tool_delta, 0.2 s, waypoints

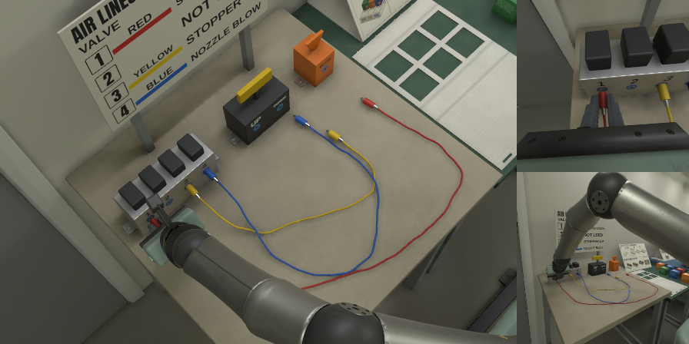R -274 1132 450, -48 72 51, 72 -1 69, 13. Base. Camera 2026, -6 89 44, 100 7 0

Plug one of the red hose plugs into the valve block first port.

R506500506500501500487 B500500500
